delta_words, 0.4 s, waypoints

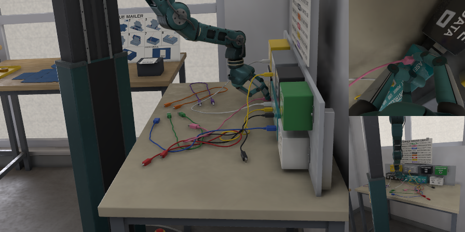R 294 507 1594, 66 75 -10, 74 -66 -8, 37, tips 0 30 107, 22 13 152, -22 13 152. Base. Camera 554, -2 33 94, 100 7 0

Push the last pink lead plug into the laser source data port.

R left 133 up 76 near 26 cw 7 tipleft 1t500500500i501500500m500500499 B500500500
